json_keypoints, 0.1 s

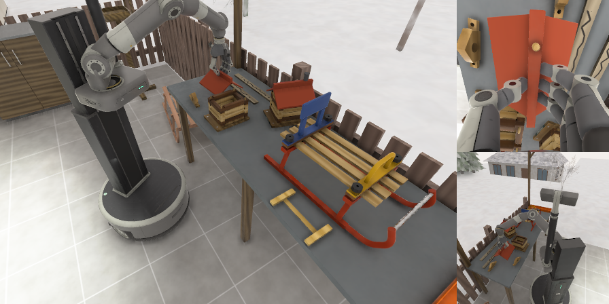R 328 586 170, 0 -1 -100, 43 90 0, 14, tips 0 -19 175, 30 18 178, 0 18 178, -30 18 178. Base. Camera 1053 -654 867, -35 63 -69, 88 47 -2
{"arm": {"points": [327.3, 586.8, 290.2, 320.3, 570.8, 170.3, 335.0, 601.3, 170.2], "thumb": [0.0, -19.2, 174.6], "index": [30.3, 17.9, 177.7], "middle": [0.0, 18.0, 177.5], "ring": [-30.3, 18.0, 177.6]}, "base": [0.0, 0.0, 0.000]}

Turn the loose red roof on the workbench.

{"arm": {"points": [330.2, 586.8, 271.9, 325.7, 578.8, 151.9, 335.9, 596.0, 152.0], "thumb": [0.0, -1.1, 166.6], "index": [30.3, 6.0, 173.4], "middle": [0.0, 7.9, 174.1], "ring": [-30.3, 6.0, 173.3]}}
